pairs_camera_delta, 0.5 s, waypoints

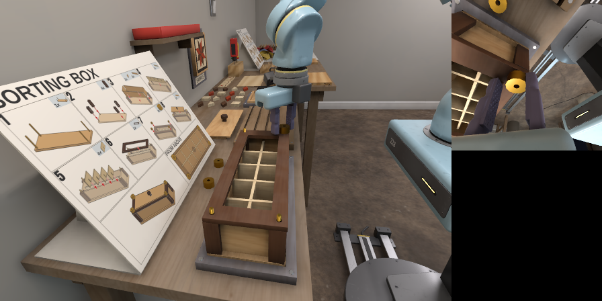R 139 -59 552, 6 89 46, 85 -29 43, 32. Base. Camera 297, -7 -89 -46

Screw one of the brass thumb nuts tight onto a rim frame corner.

position x=+1 y=+4 z=-8 rotation rx=+2.8 ry=+37.3 rz=+19.1 grip=-32
